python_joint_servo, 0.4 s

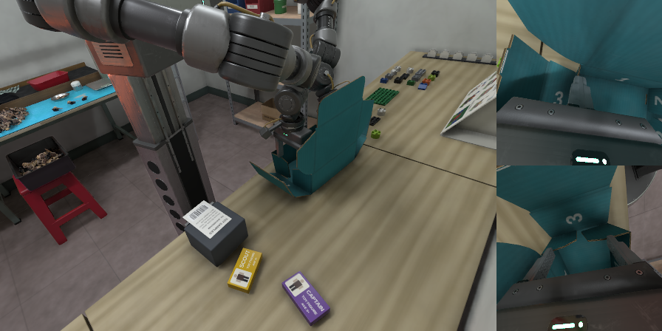R joints 74 -6 -114 87 -66 -14 116, 395 21 95, -1 1 -100, -92 39 2, 99. L joints 67 42 -120 106 -8 -44 -78, 510 218 91, 55 -21 -81, -36 -93 0, 0. Torso joints 885. Base. Camera 633 -568 596, -44 65 -62, 87 48 -12
right.servo_j([1.289, -0.101, -1.996, 1.520, -1.147, -0.247, 2.027])
right.gripper.move(0.099)
left.servo_j([1.166, 0.731, -2.093, 1.848, -0.140, -0.764, -1.359])
left.gripper.move(0.000)
torso.move(0.885)
base.move(0.000, 0.000, 0.000)

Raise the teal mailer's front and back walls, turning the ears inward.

right.servo_j([1.275, -0.119, -2.022, 1.497, -1.146, -0.275, 2.022])
right.gripper.move(0.100)
left.servo_j([1.297, 0.822, -2.094, 1.956, -0.332, -0.685, -1.223])
left.gripper.move(0.049)
